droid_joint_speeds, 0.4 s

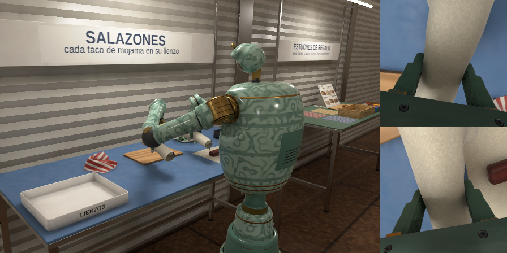R joints 57 7 -39 82 145 165 155, 512 -92 138, 0 0 -100, -11 -99 0, 50. L joints 60 35 -52 97 116 -139 -85, 488 215 139, 1 0 -100, 10 100 0, 50. Torso joints 403. Base. Camera -781 1202 643, 70 -67 -24, -69 -72 2

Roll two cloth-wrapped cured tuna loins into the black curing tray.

[0.00, 0.00, 0.00, 0.00, 0.00, 0.00, 0.00, 0.58, 0.00, 0.00, 0.00, 0.00, 0.00, 0.00, 0.00, 0.58, 0.000, 0.000, -0.043, 0.001]
